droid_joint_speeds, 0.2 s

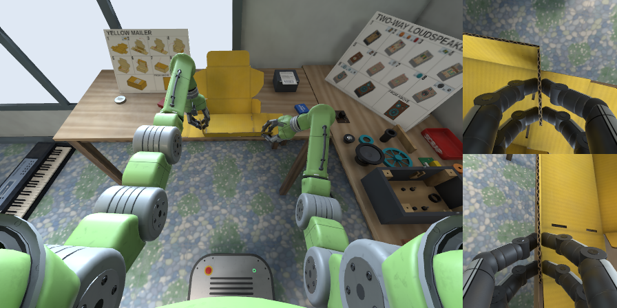R joints 12 7 43 61 75 -114 24, 637 -156 41, 36 54 -75, 89 4 46, 0, tips 18 -5 145, 18 6 145, -18 7 146, -18 -5 145. L joints -3 51 25 26 58 -134 -26, 672 133 63, -8 -13 -99, -17 98 -12, 0, tips 18 6 145, 18 -6 146, -18 -4 144, -18 8 146. Torso joints 611. Base. Head 0 55. Camera 107 -1 646, 57 0 -82, 0 -100 0

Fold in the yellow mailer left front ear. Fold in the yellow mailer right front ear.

[-0.07, 0.19, 0.08, -0.19, 0.15, -0.53, -0.18, 1.00, 0.000, 0.000, 0.000, 0.000, 0.000, 0.000, 0.000, 0.000, 0.000, 0.000, 0.000, 0.000, -0.36, 0.04, -0.12, 0.13, -0.18, -0.43, -1.01, 1.00, 0.000, 0.000, 0.000, 0.000, 0.000, 0.000, 0.000, 0.000, 0.000, 0.000, 0.000, 0.000, -0.010, 0.000, 0.000, 0.00, 0.00, 0.00]
